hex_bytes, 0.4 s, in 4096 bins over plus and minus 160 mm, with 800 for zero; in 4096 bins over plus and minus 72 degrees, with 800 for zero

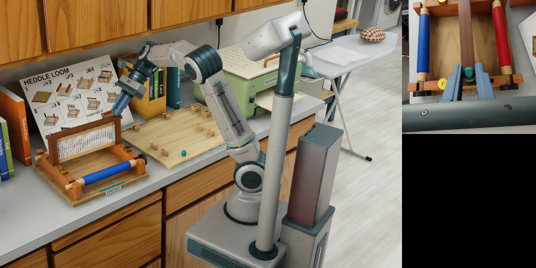R -262 806 1659, -50 76 -42, -65 0 76, 17. Base. Camera 1017, 2 47 88, 100 -5 0

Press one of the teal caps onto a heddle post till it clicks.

7C47FF849800800800FFF800800800
